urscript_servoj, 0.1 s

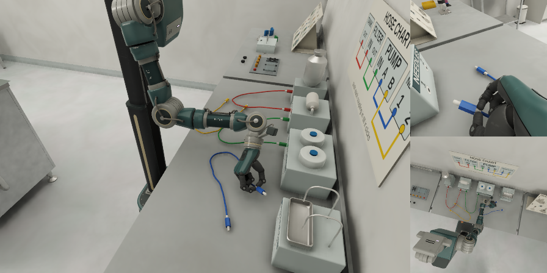R joints 15 10 -5 80 -37 -94 147, 535 -361 40, 54 -36 -76, -66 -74 -12, 0, tips 18 37 105, 19 55 107, 7 45 63, -10 43 55, -22 42 50. Torso joints 854. Base. Camera 544 -885 687, -25 73 -64, 95 32 -2
servoj([0.2690, 0.1666, -0.0927, 1.4018, -0.6397, -1.6375, 2.5734])
rq_move(255)
set_thumb([0.018, 0.037, 0.105])
set_index([0.019, 0.055, 0.107])
set_middle([0.007, 0.045, 0.063])
set_ring([-0.010, 0.043, 0.055])
set_little([-0.022, 0.042, 0.050])
set_torso([0.854])
set_base([0.000, 0.000, 0.0000])

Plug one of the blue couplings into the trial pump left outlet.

servoj([0.1771, 0.1721, -0.1696, 1.5120, -0.6717, -1.5726, 2.5337])
set_thumb([0.019, 0.044, 0.101])
set_index([0.020, 0.048, 0.104])
set_base([0.000, 0.000, -0.0001])
